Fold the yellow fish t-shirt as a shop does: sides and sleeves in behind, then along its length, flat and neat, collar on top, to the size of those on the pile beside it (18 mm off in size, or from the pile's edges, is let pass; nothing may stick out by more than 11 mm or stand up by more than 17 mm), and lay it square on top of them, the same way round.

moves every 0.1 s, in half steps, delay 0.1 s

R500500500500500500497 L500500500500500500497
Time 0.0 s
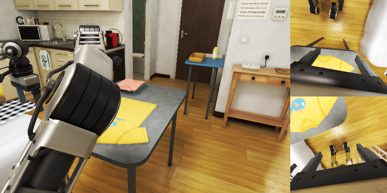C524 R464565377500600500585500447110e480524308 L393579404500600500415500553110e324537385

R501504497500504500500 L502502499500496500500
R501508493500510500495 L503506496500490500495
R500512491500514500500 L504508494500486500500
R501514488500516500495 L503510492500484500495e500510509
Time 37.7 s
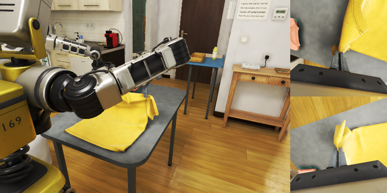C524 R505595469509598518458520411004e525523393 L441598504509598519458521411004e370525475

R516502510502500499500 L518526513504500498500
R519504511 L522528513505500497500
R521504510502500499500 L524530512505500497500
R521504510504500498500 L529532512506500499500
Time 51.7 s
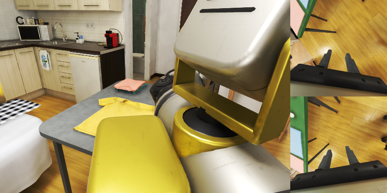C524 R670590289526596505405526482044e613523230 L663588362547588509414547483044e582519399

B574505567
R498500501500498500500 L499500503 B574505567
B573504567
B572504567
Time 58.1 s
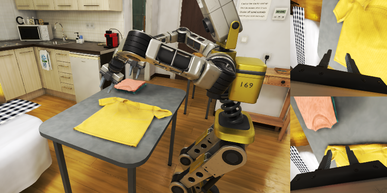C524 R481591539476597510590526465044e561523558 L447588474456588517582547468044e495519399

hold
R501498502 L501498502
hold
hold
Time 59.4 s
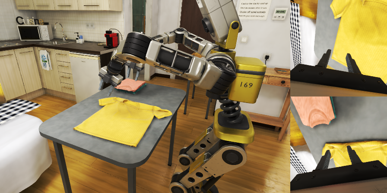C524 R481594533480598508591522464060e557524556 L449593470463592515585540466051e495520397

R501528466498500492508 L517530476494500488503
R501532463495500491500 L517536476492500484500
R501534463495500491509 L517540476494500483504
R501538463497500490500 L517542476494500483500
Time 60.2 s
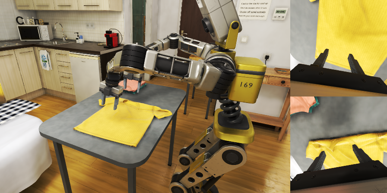C524 R481610519493600503592508462094e547533548 L456609459486599506592515463066e492530395

R502544477495500491506 L515548481493500481504
R502544481498500492500 L514548484494500483500
R502542486498500492500 L511546486495500485500
R502540490 L509544487495500491500
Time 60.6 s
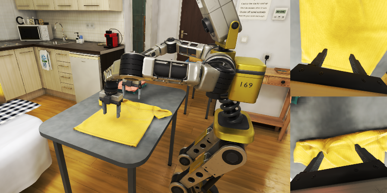C524 R482619515500600501593500462100e543539544 L459620456499600501593502462070e491537397

R500538491 L506542490
R499536494 L505538493e499512503
R498532496 L504534494
R500528496 L503530496
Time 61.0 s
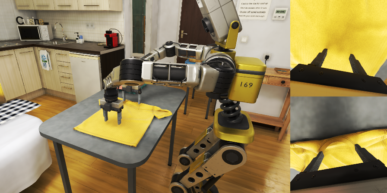C524 R482627513500600500593500462100e542544542 L460628454500600500593500462070e491540397

R501524497 L503524496
L502512499
L500504500
R500500500
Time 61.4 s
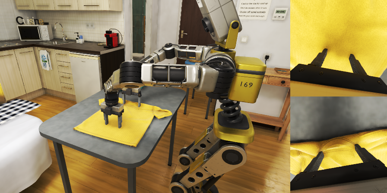C524 R482630513500600500593500462100e541546541 L461632453500600500593500462070e491542398

L500500500
hold
R500504500 L500502500
R500506500 L500504500
R500508500 L500506500
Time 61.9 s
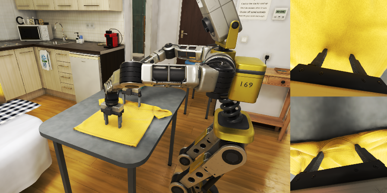C524 R482631513500600500593500462100e541546541 L461632453500600500593500462070e491542398

R500508500 L500506500
R500508500 L500506500
R500508500
R500510500
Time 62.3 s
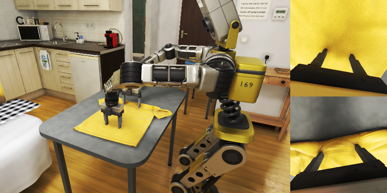C524 R482632513500600500593500462100e541547541 L461632453500600500593500462070e491543398

hold
R500508500
R500506500
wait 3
R503506505
R505506509
R507506514
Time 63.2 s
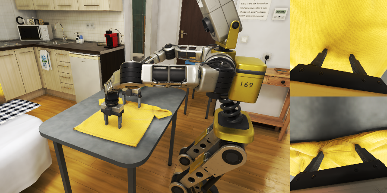C524 R482632513500600500593500462100e541547541 L461632453500600500593500462070e491543398

R508506516
R507506519
R508506521
R510506524
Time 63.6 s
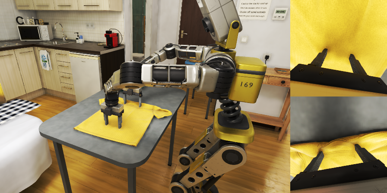C524 R483632516500600500593500462100e543546544 L461632454500600500593500462070e491543398

R510506524
R510506524
R512506528
R512506528
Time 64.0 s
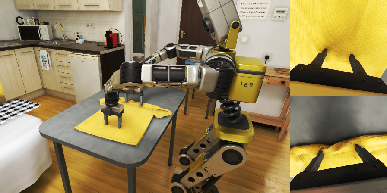C524 R485632521500600500593500462100e545546547 L461632454500600500593500462070e491543398

R512506528
R513506529
R513506529
R513506529
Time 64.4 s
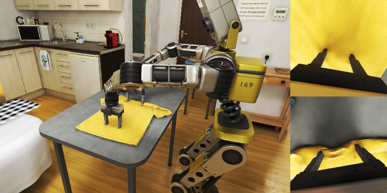C524 R488632526500600500593500462100e548546551 L461632454500600500593500462070e491543398

R513506529
R514506531
R514506531
R512506532
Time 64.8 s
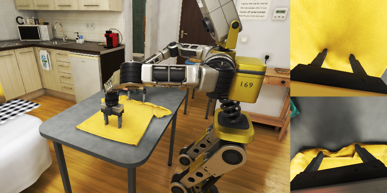C524 R490632531499600500593500462100e551545554 L461632454500600500593500462070e491543398

R511506530
R513506529
R513504529
R513504529
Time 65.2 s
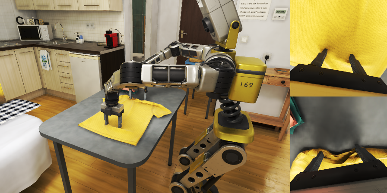C524 R492632536499600500593501463100e554545557 L461632454500600500593500462070e491543398

R511504526
R508504521
R508504521
R507504519
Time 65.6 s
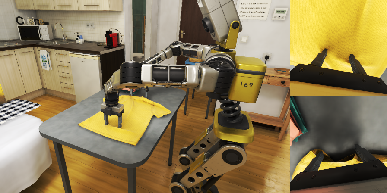C524 R494632540499600500593501462100e556545559 L461632454500600500593500462070e491543398

R506502517
R505502515
R505502513
hold
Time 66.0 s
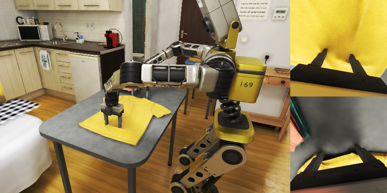C524 R495632543500600500593500462100e558545560 L461632454500600500593500462070e491543398

hold
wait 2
R501500502
hold
R502496504 L501504497
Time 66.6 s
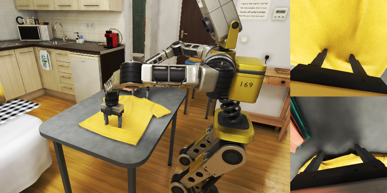C524 R495632544500600500593500462100e558545560 L461632454500600500593500462070e491543398

R500492504 L501502497
R500488504 L501498497
R501484502500500500497 L501494497500500500497
R503478501 L501488497
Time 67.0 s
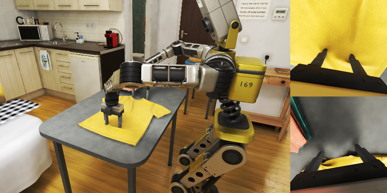C524 R496630545500600500593500462097e559544561 L461632453500600500593500462067e491542397

R504472503500500500496 L503480496500500500497
R507464505 L505466493
R509456504500500500493 L508456489
R508448503503500501500e514462506 L513454486
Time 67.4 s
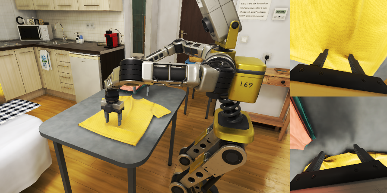C524 R497622546500600500593500462086e562540563 L462625452500600500593500462064e491538394

R510446497507500501491e510458502 L515456481500500500492
R512446492514500502500e512460501 L519458475
R512444489518500504493 L523462470499500498495
R513444486519500506500 L527466466
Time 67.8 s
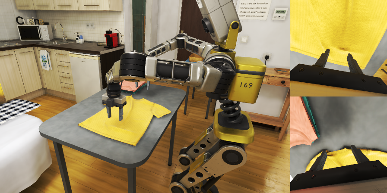C524 R499610544498599510593506463070e564531563 L466616447500600500593500462051e493532386

R516446483518500504494 L528468463500500500495
R515450481515500503500 L528474463
R513454482513500503496 L527478466
R511460483513500503500 L525480469
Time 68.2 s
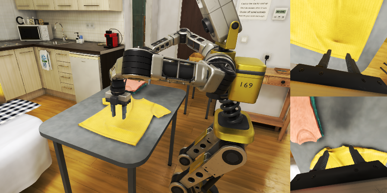C524 R502599540494597521592513464060e566523562 L472609439499600500593501462046e496528376

R511468486510500502500 L520484474
R506482490 L512492485
L504498495499500498497
hold
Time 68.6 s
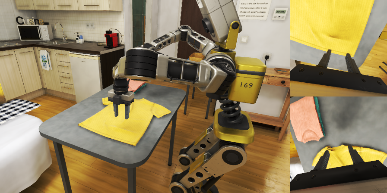C524 R504594538493596526592516464060e566520561 L475607435500600500593500462043e498527372

hold
R500500500
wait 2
B504500502
B516500507
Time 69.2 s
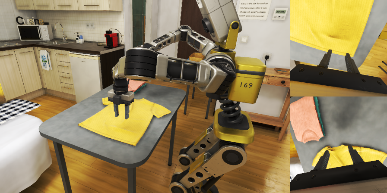C524 R504594538493596526592516464060e565520561 L475607435500600500593500462043e498527372

B532500515
B545501521
B551501524
B549501523
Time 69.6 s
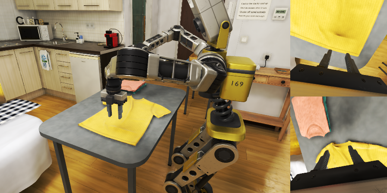C524 R485594539492596525594516469060e543520565 L462607435500600500594500467043e486527372

B541501519
B528501513
B512500506
hold
